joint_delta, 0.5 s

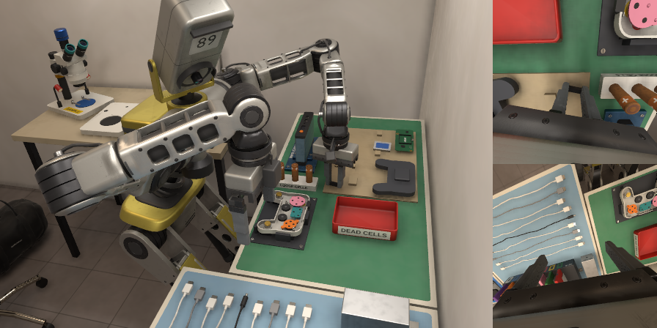R joints 158 60 -131 105 -56 103 -143, 354 -317 247, 0 0 -100, 0 100 0, 110. L joints 103 37 -105 113 -83 79 -24, 391 120 23, 0 0 -100, -99 14 0, 23. Torso joints 279. Base. Camera 607 -848 738, -37 75 -54, 92 39 -9

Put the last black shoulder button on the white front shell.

L553534526507556546691496 B500500500
